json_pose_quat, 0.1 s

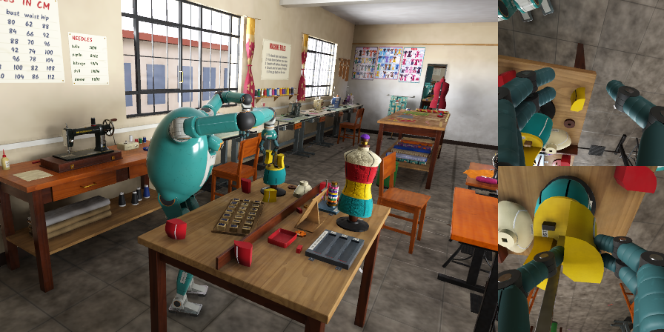R 463 51 1032, 4 19 -98, -97 24 0, 31, tips 0 -24 145, 12 21 146, -12 27 147. L 288 330 1072, 0 0 -100, 31 95 0, 55, tips 0 37 146, 12 -35 147, -12 -35 147. Base. Camera 534 -1878 1492, -9 96 -27, 99 11 5
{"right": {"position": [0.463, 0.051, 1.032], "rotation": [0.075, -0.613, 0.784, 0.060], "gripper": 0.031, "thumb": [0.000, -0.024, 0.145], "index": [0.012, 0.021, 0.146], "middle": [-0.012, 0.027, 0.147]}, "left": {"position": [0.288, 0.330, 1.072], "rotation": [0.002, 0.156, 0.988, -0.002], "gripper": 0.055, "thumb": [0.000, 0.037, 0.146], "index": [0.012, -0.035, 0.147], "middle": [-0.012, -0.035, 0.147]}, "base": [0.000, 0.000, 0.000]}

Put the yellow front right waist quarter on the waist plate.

{"right": {"position": [0.466, 0.052, 1.031], "rotation": [0.078, -0.613, 0.784, 0.063], "gripper": 0.016, "thumb": [0.000, -0.010, 0.141], "index": [0.012, 0.012, 0.143], "middle": [-0.012, 0.010, 0.142]}, "left": {"position": [0.288, 0.331, 1.072], "thumb": [0.000, 0.036, 0.146], "middle": [-0.012, -0.036, 0.147]}}
